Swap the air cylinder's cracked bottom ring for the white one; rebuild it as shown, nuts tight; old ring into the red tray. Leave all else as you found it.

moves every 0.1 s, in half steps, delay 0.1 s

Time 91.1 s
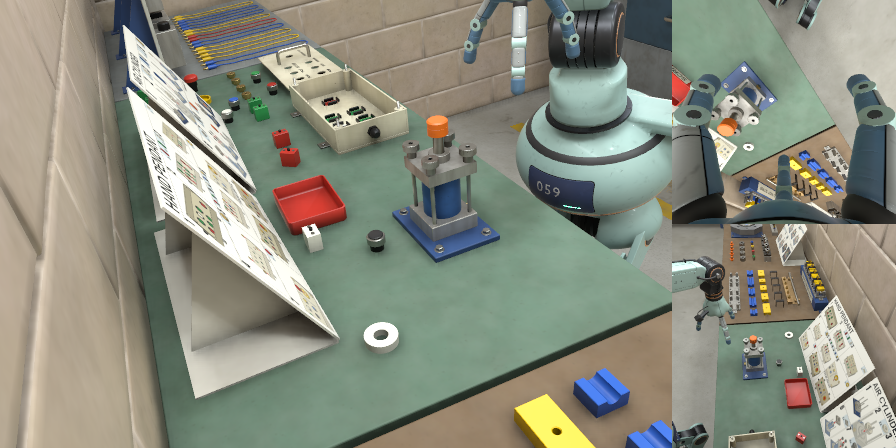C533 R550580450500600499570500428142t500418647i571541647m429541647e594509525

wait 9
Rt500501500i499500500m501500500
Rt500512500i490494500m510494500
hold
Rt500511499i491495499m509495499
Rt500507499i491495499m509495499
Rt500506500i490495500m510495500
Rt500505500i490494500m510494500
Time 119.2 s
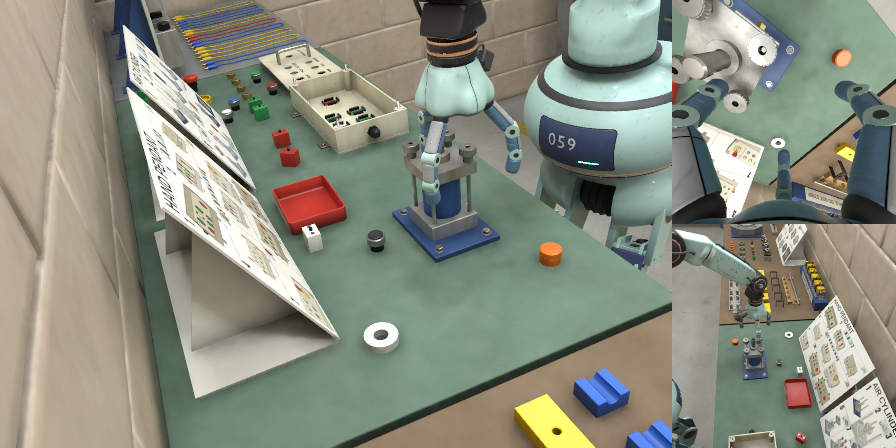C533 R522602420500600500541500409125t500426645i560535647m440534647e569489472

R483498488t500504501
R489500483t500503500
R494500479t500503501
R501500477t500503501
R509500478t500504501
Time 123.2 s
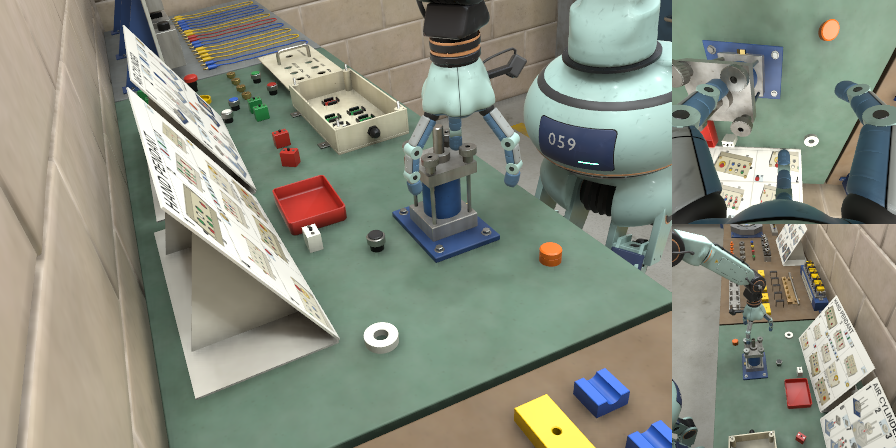C533 R524603421500600500491500400125t500426645i560535647m440534647e570488473

R515500478t500509502
R523500484t500507501
R527500491
R527500499
R521500505t500496500
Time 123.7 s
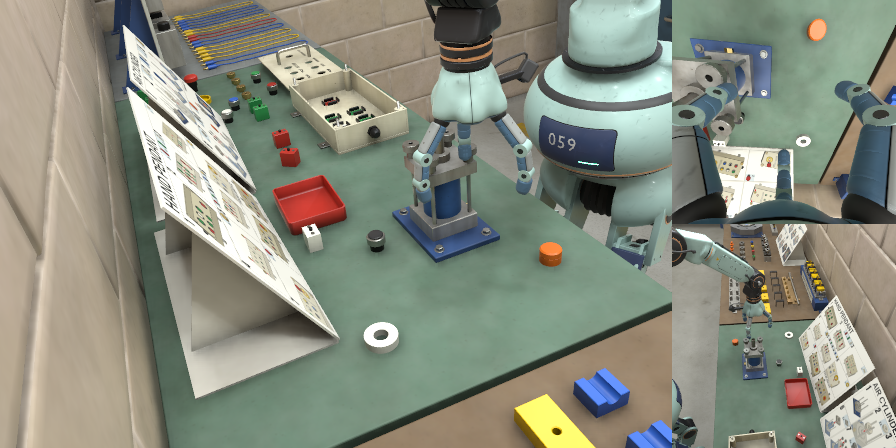C533 R527603416500600500491500400119t500436647i560535647m440534647e571489470

R517502512t500495500
R514500517t500493499
R511500523t500491499
R502500528t500489498
R495500527t500487498
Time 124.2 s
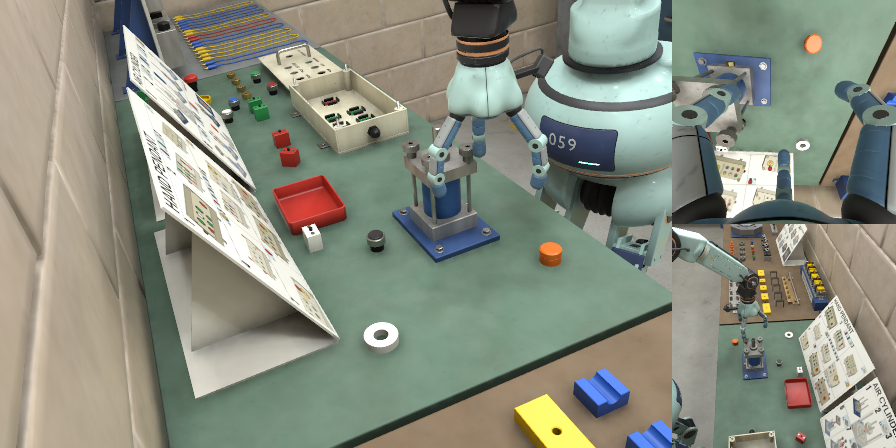C533 R531603418500600500490500400117t500438648i560535647m440534647e574486473

R491500517t500487498
Rt500491498
Rt500499499
Rt500505501
R501500501t500506501
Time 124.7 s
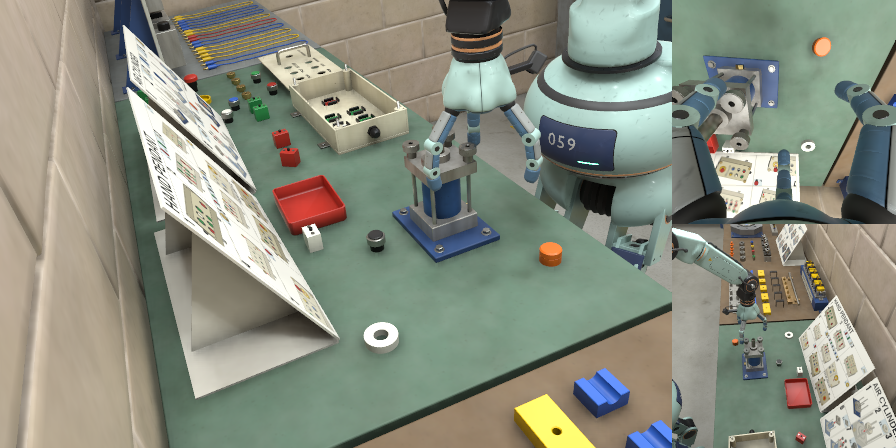C533 R530603422500600500490500400126t500424645i560535647m440534647e574486474

R493500507t500506501
R484500509t500505501
R480500508t500504501
R477500502t500504501
R478500494t500504501
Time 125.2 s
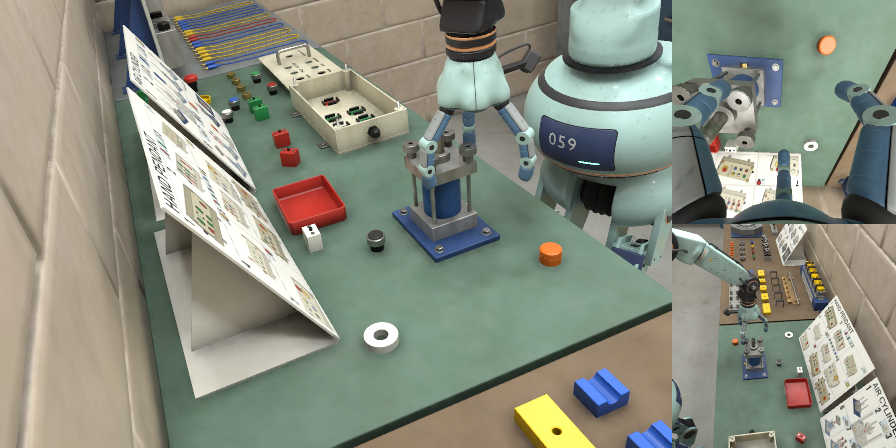C533 R528603424500600500490500400123t500429646i560535647m440534647e573486475

R479500487t500505501
R486500480
R492500477t500506501
R498500474
R506500475t500507501
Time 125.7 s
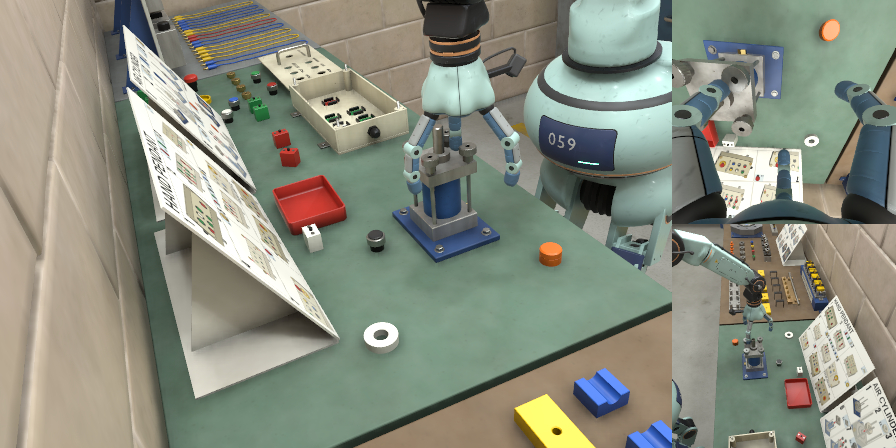C533 R523602421500600500491500400124t500428646i560535647m440534647e570488473

R515500478t500507501
R522500482
R526502489
R523500498t500499500
R520500506t500496499
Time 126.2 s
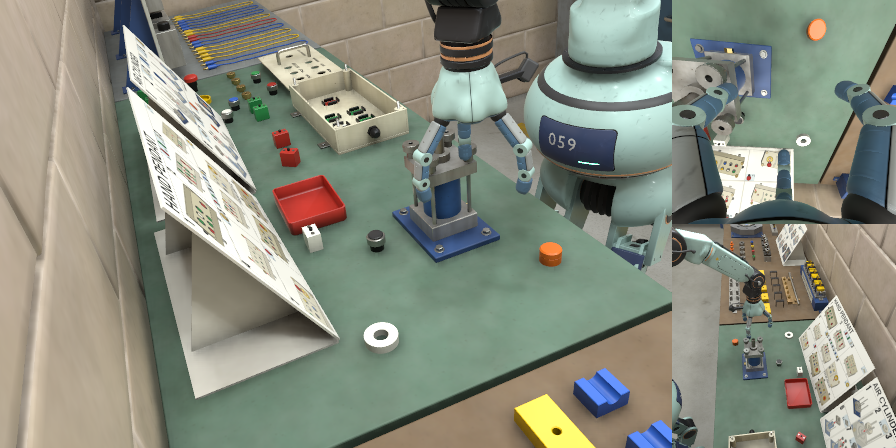C533 R527603416500600500491500400119t500436647i560535647m440534647e571489470

R518500510t500495499
R515500516t500493499
R512500522t500491499
R503500527t500489498
R496500528t500487498
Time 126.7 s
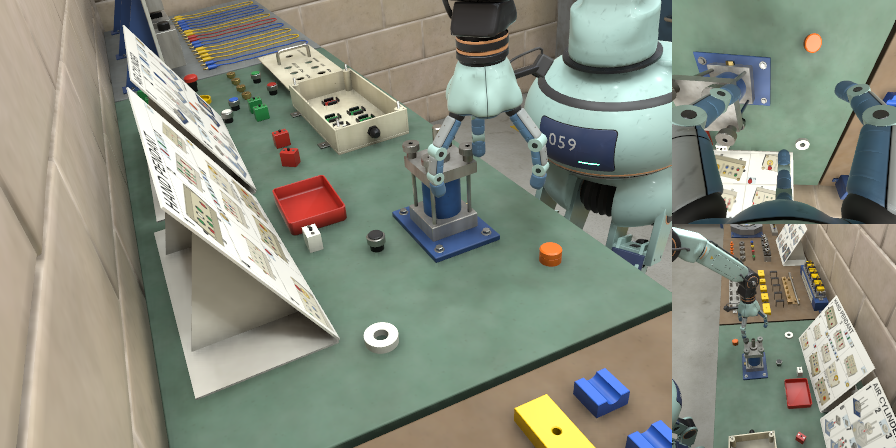C533 R531602418500600500490500400117t500438647i560535647m440534647e574486473

R487500524t500487498
R478500521t500490498
R477500511t500497499
R480500502t500504501
R482500495t500506501
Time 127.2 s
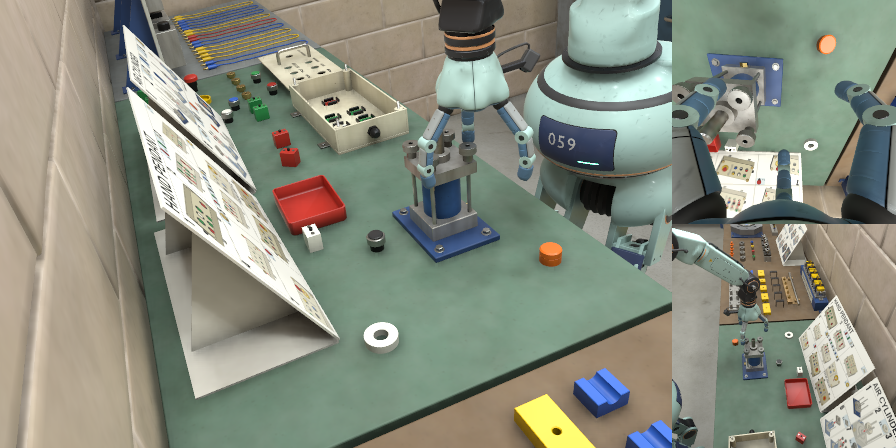C533 R528602424500600500490500400127t500424645i560535647m440534647e573486475

R480500491t500506501
R485500484t500504501
R491502479t500505501
R496500476t500505501
R504500475t500507501
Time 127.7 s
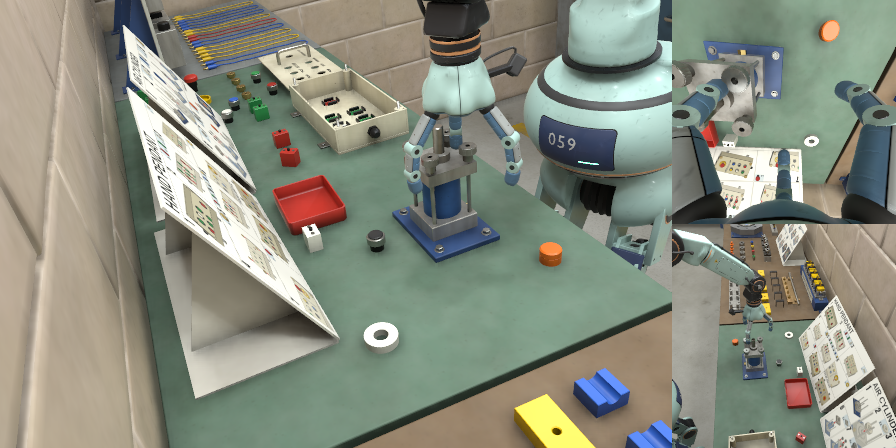C533 R524602421500600500491500400125t500427646i560535647m440534647e570488473

R512500478t500509502
R520500481
R526500489t500505501
R527502497t500501500
R523500503t500498499
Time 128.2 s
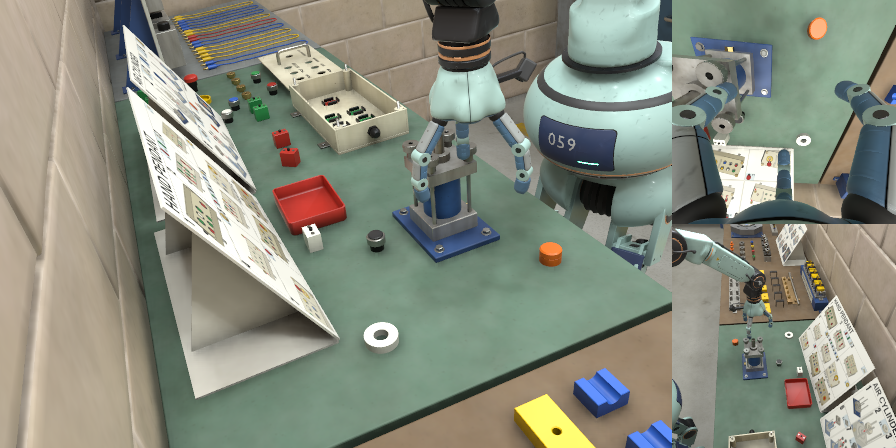C533 R526602416500600500492500400119t500435647i560535647m440534647e571489470

R520500509t500496499
R515500516t500494499
R512500522t500492499
R505500526t500490499
R495500527t500489499
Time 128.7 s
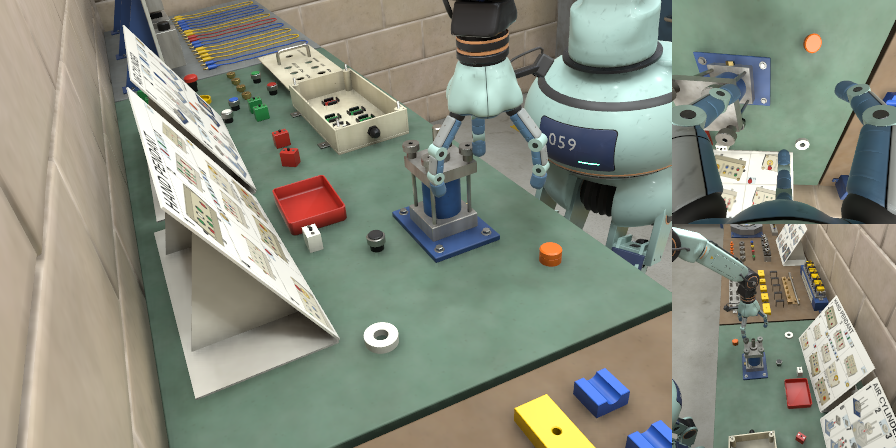C533 R531602418500600500490500400117t500438647i560535647m440534647e574486473

R487500524t500489498
R480500519t500490498
R477500511
R477500505t500502500
R480500499t500505501
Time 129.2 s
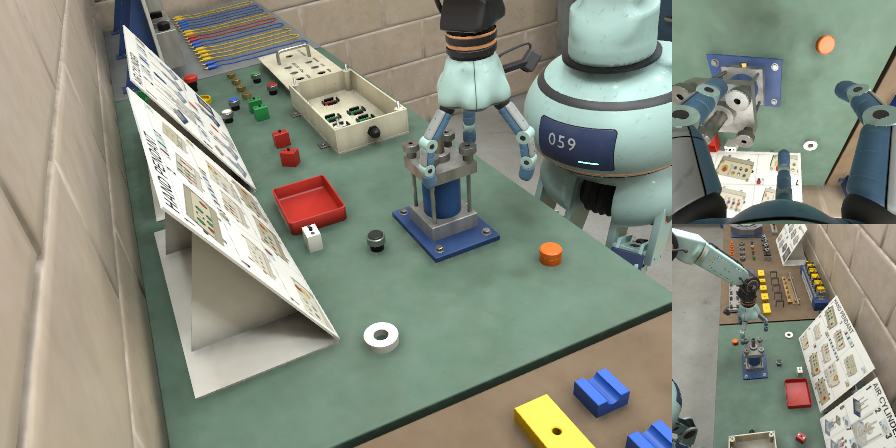C533 R528602423500600500490500400126t500425645i560535647m440534647e573486475

R482500492t500506501
R485500484
R489500480t500504501
R495500474t500505501
R504500475t500507501
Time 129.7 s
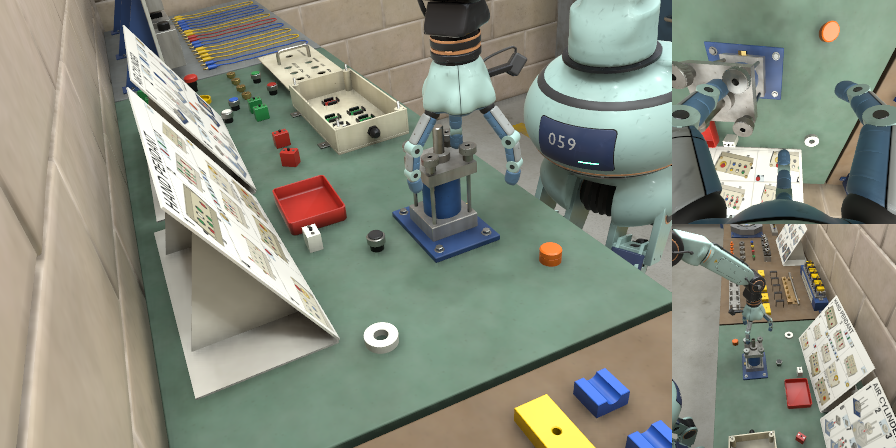C533 R524602421500600500491500400125t500427646i560535647m440534647e570488473

R511500476t500508502
R518500481t500508502
R526500487t500505501
R528502495
R523500503t500499500
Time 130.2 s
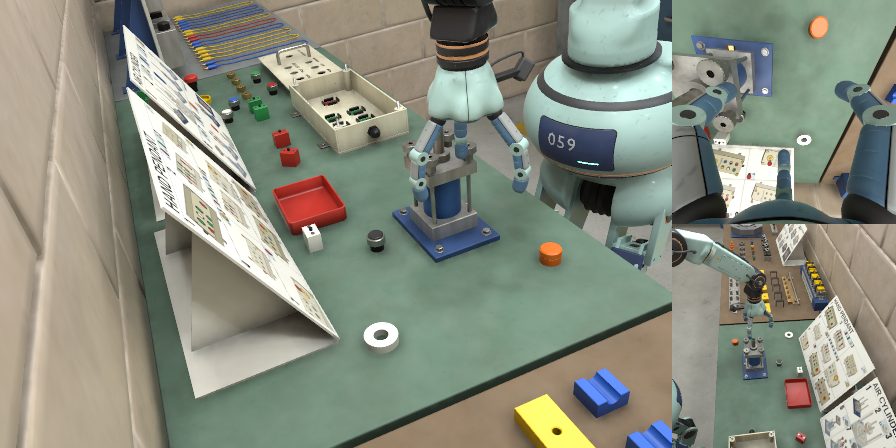C533 R526602416500600500492500400119t500435648i560535647m440534647e571489470

R520500509t500496499
R515500513t500494499
R512500519t500492499
R508500526t500490498
R499500528t500488498
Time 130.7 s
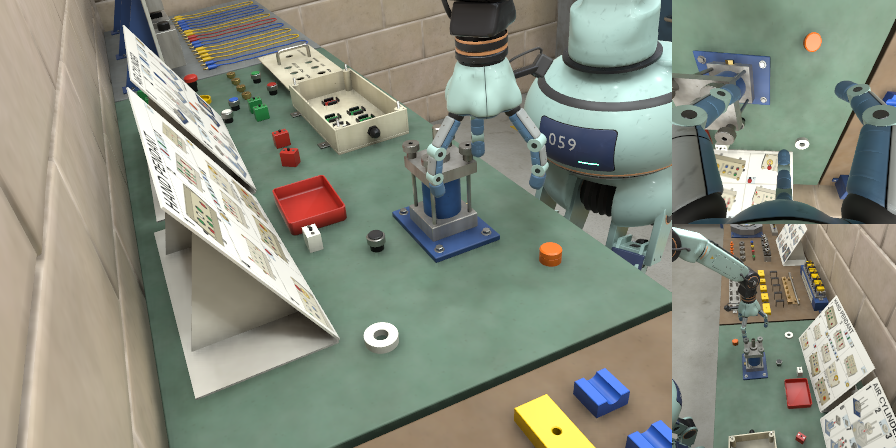C533 R531602418500600500490500400117t500439648i560535647m440534647e574487472

R488500525t500488498
R481500521t500489498
R477500513
R479500506t500501500
R480500499t500505501
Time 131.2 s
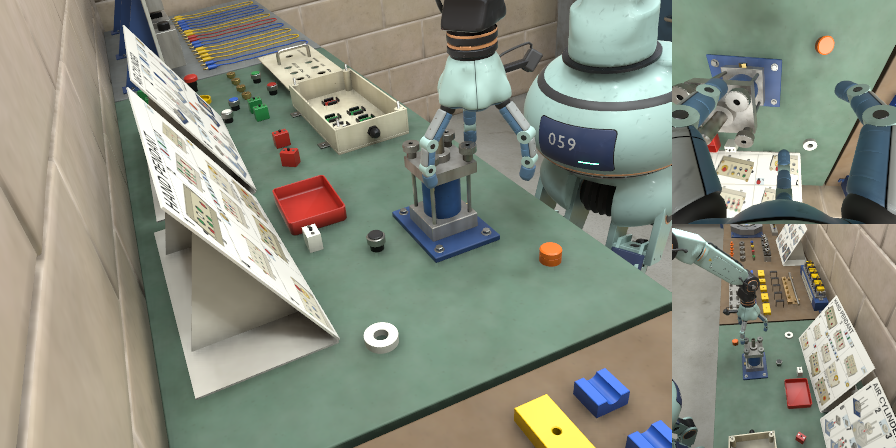C533 R529602423500600500490500401126t500425645i560535647m440534647e573485475

R482500492t500506501
R483500485
R488500481t500504501
R494500476t500505501
R501500475t500507502
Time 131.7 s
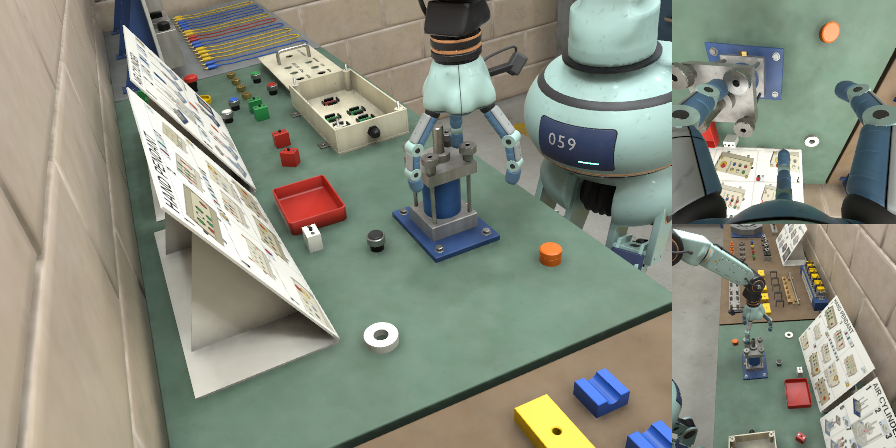C533 R524602421500600500491500400125t500427646i560535647m440534647e571488473

R509500475t500508502
R515500481t500505501
R522502488
R521500494
R520500501t500497499
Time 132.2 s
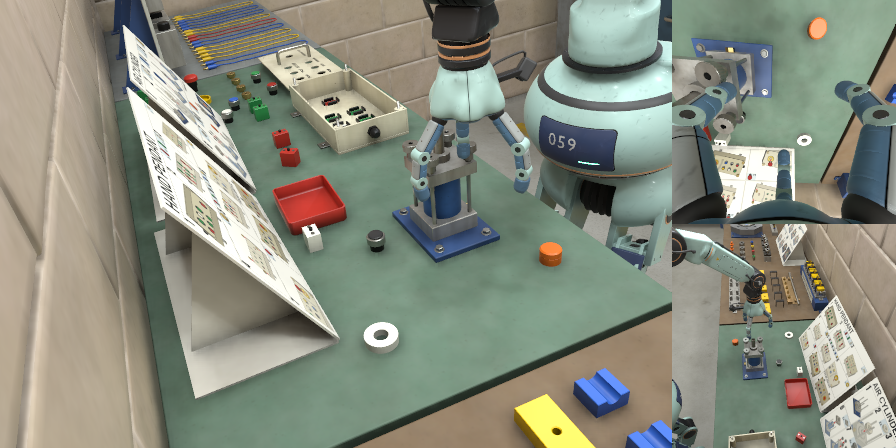C533 R526602416500600500491500400120t500435647i560535647m440534647e571489470

R520500506
R518500513t500495499
R514500520t500494499
R506500524
R498500524t500494499
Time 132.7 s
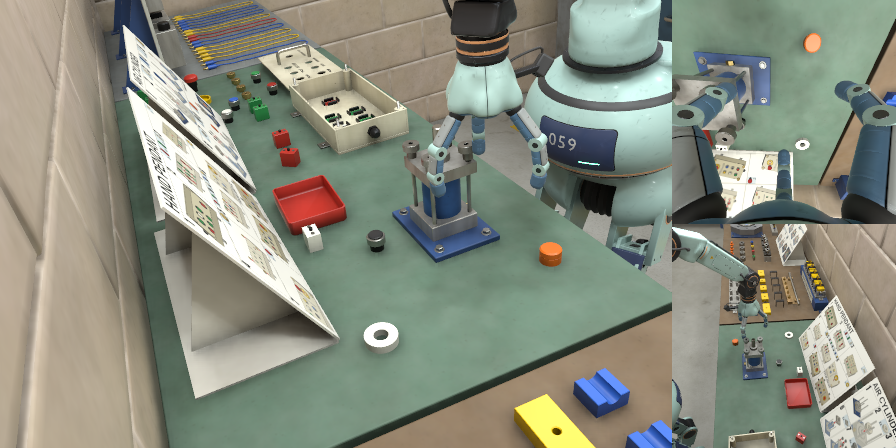C533 R531602418500600500490500400120t500434647i560535647m440534647e574487472

R497500514
hold
hold
Rt500501501
Rt500502501
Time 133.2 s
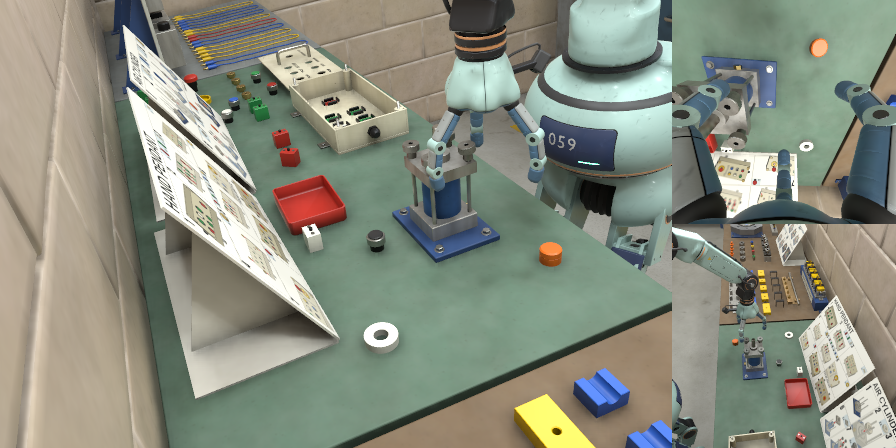C533 R531602421500600500490500400124t500428646i560535647m440534647e574485474

Rt500503501
R497500508500502500500
R495502524500506500500t500503500
R493502534500510500500
R492502538500512500500
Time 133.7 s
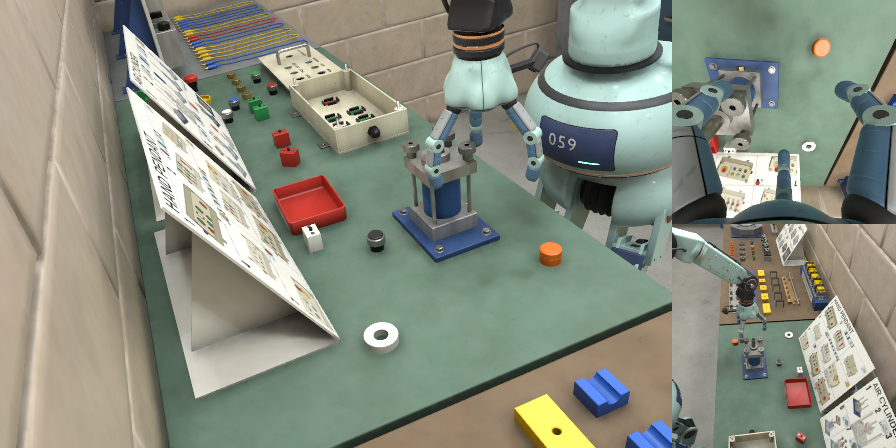C533 R531602423500600500488500401122t500430647i560535647m440534647e574485475

R486500535500512500500
R479500533500512500500
R474500530500512500500
R468502530500512500500t500499500
R472502526500508500500
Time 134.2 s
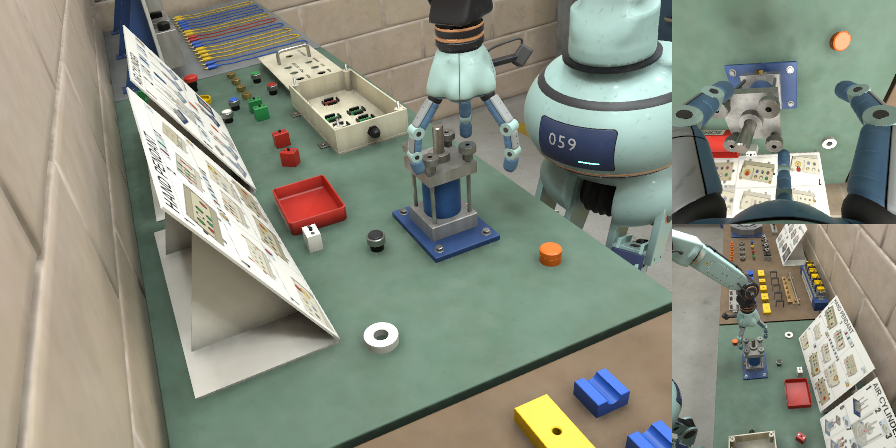C533 R526602433500600499477499403122t500432647i560535647m440534647e573483480

R480502522
R480500516501500501500
R479500509t500502500
R477500502
R479500495t500503501
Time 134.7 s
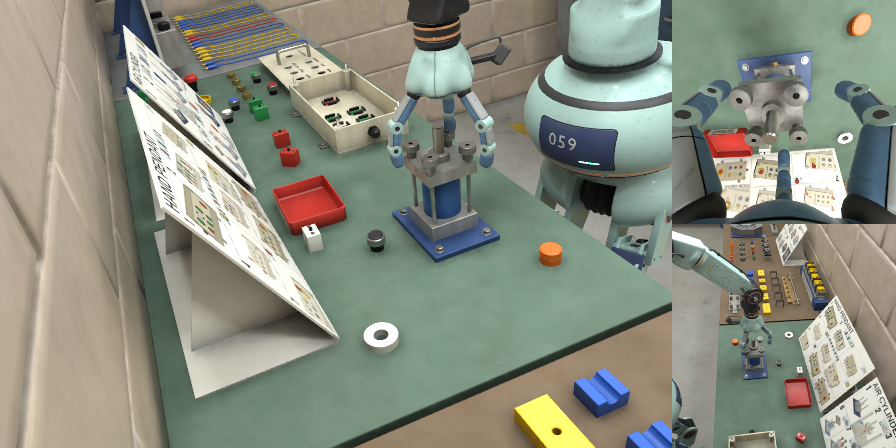C533 R520603438500600500473500404124t500429646i560535647m440534647e571484481

R481500488t500504501
R484500483t500505501
R489500480t500507501
R495500474t500508501
R505500473t500509501
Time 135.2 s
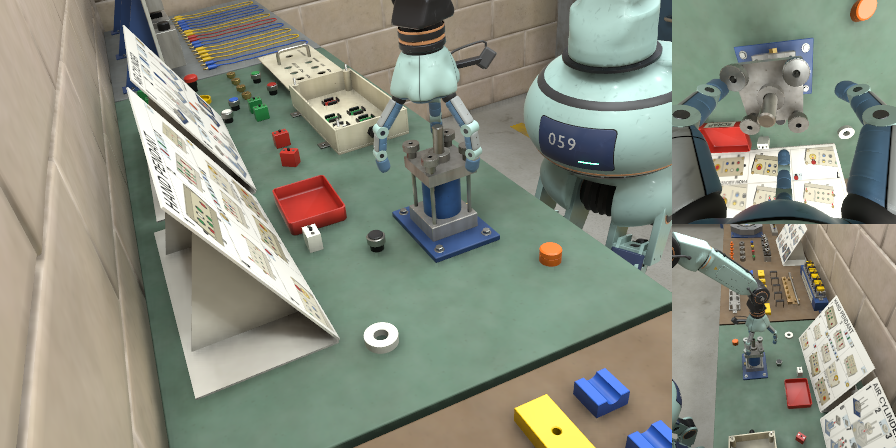C533 R515603436500600500474500404125t500427646i560535647m440534647e568486479

R514500474
R520502481
R524502488t500501501
R521500496t500497500
R520500503t500496500
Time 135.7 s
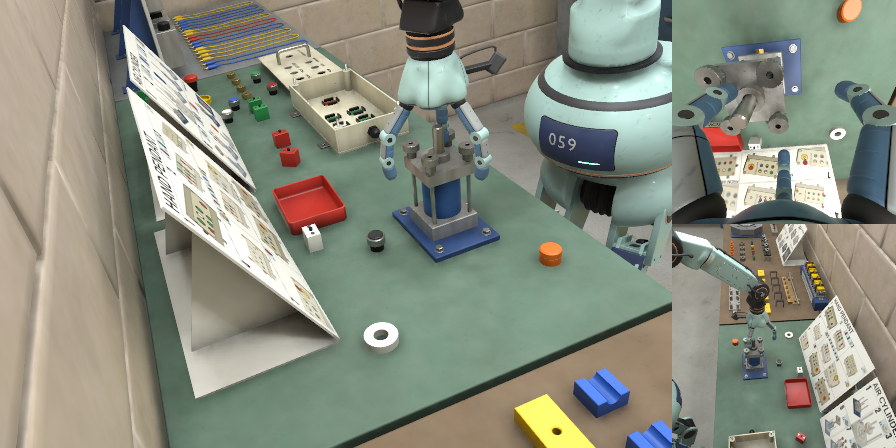C533 R518603431500600500474500403119t500436647i560535647m440534647e569487477

R520500509t500495499
R518500516t500493499
R513500523t500491499
R506500527t500489498
R498500527t500488498
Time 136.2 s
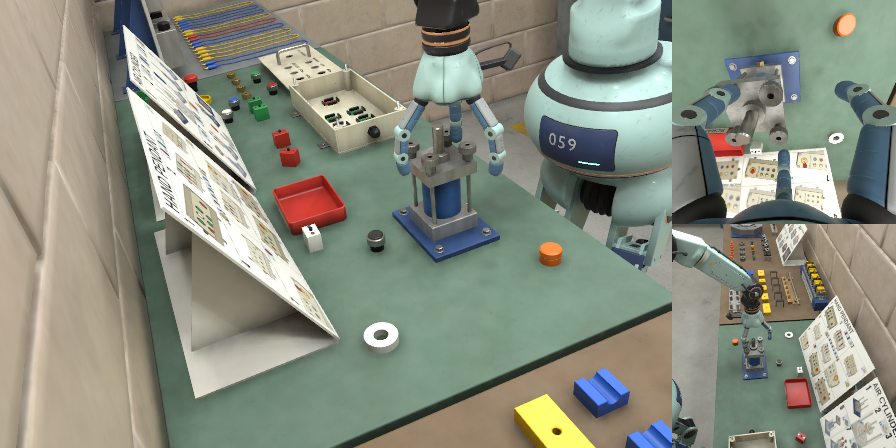C533 R523603432500600500473500404118t500438648i560535647m440534647e572484479

R488500525t500489498
R481498521t500493498
R481500512
R480500505t500504501
R479500498t500506502
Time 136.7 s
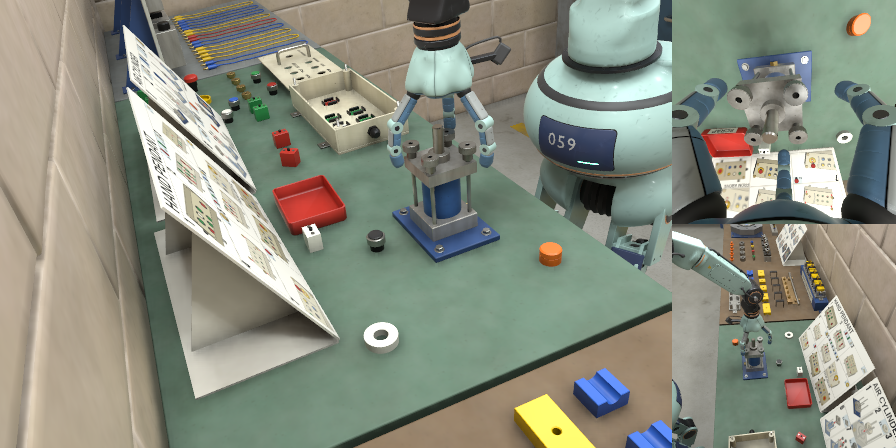C533 R520603438500600499473500404126t500425645i560535647m440534647e571484481

R483500497
R492500497t500504501
Rt500505501
hold
Rt500505501
R497500494t500506501
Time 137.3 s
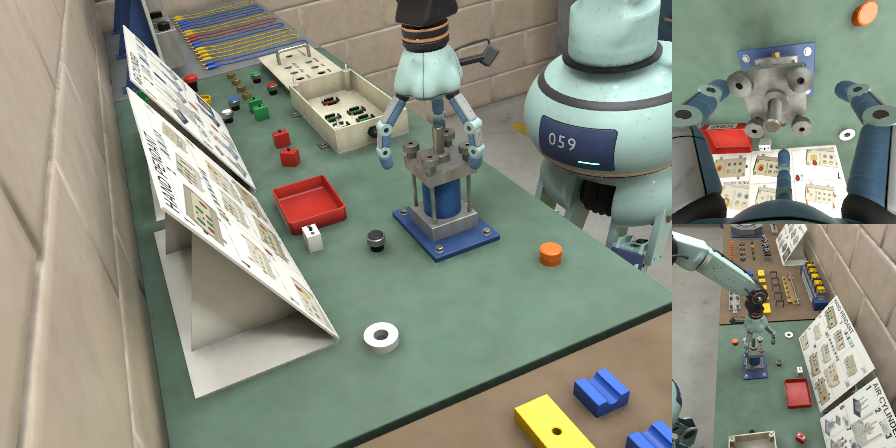C533 R517603438500600500473500404124t500428646i560535647m440534647e569485481

R492502486
R491502479t500506500
R495500474t500507501
R504500475t500509501
R512500475t500508501
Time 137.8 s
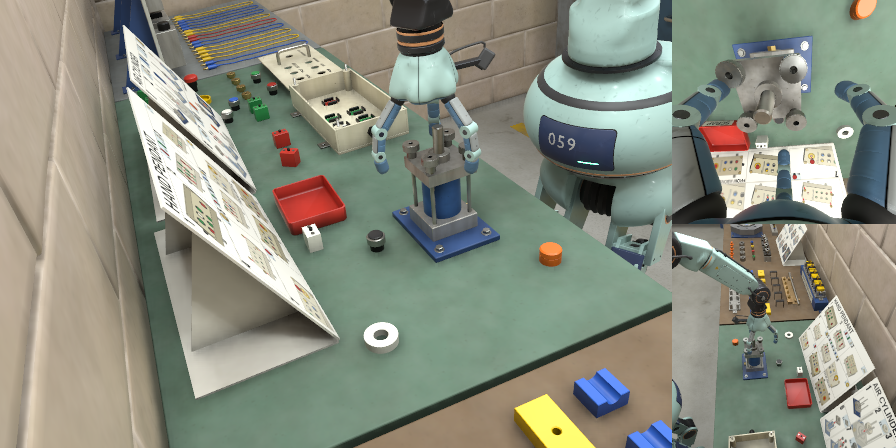C533 R515603435500600500474500403123t500429646i560535647m440534647e568486479

R519500479
R523502487
R520500495t500496500
R521500502t500495500
R520500509
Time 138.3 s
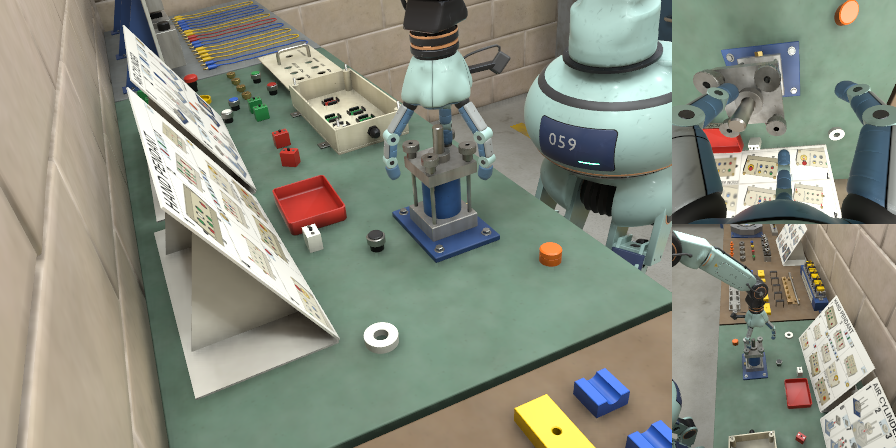C533 R519603430500600500474500404119t500436647i560535647m440534647e569486477

R518500516t500494499
R515500522t500491499
R508500526t500489498
R498500527t500488498
R491500525t500489498
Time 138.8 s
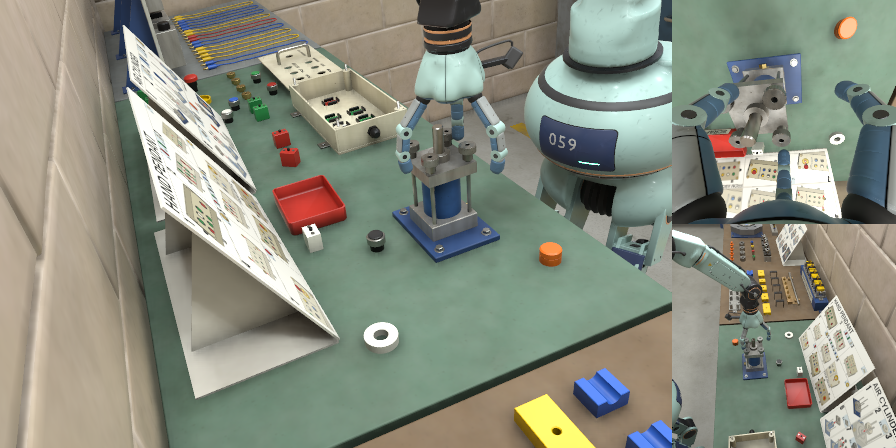C533 R524603434500600500473500404119t500436648i560535647m440534647e572484480

R482500519t500493498
R480500514t500499500
R479500506t500504501
R480500499t500505501
R480500494t500505501
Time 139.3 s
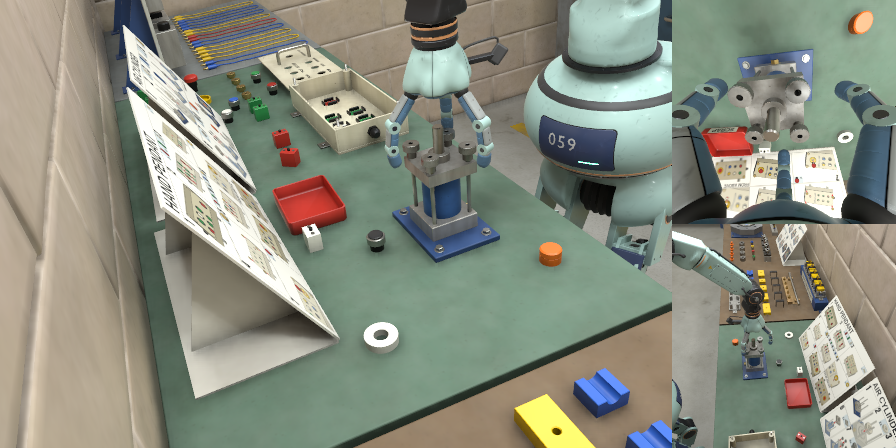C533 R519603438500600500473500404125t500426646i560535647m440534647e571484481

R482500487
R486500480t500505501
R494500476t500506501
R501500475t500508501
R509500475t500509501
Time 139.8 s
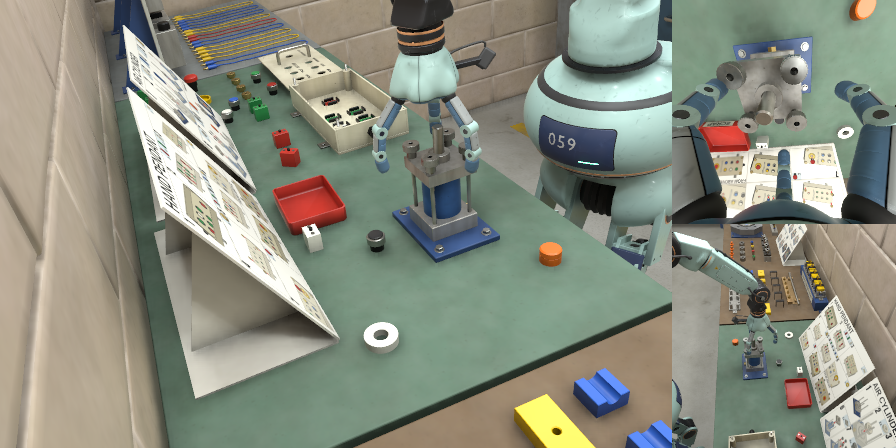C533 R515603435500600500474500403125t500426646i560535647m440534647e568486479

R518500478t500508501
R524502485
R526502492
R521500499t500497500
R520500506t500496500
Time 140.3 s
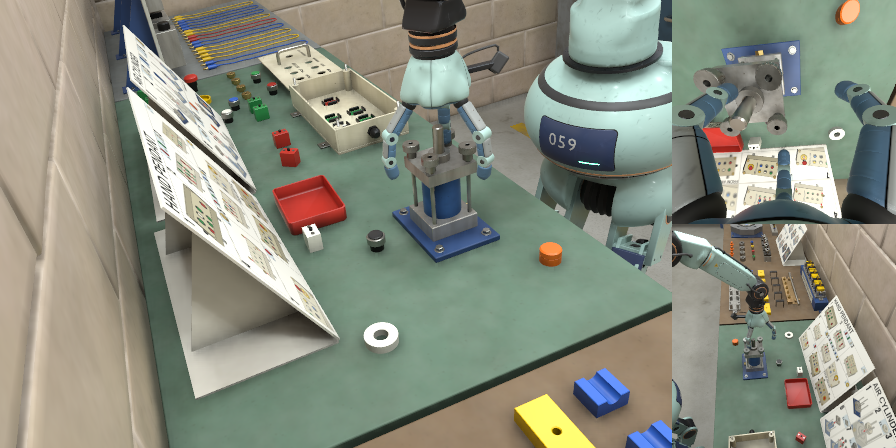C533 R519603430500600500474500403119t500436647i560535647m440534647e569486477

R518500513t500494500
R516500520t500492499
R511500526t500490499
R501500527t500489498
R491500525t500489498
